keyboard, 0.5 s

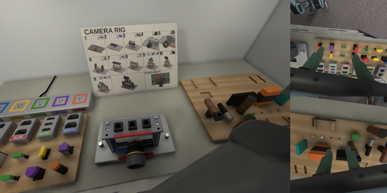R 487 283 300, 0 100 -1, -88 0 -48, 32. L -350 196 11, 0 100 0, -100 0 -3, 70. Base. Head -27 47. Camera 466, 0 73 69, 100 0 0

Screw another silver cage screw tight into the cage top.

R> d58 f67 w28 e17
